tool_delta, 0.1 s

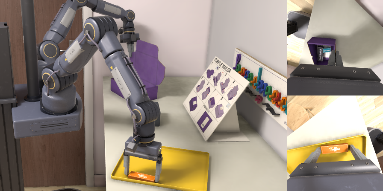R 22 646 984, 0 100 0, -94 0 33, 97. L -52 480 1975, 13 97 -22, 83 1 55, 2. Base. Camera 1518, 1 35 94, 100 -4 0

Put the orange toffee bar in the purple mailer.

R500500505500500500500 L500500500500500500501 B500500500
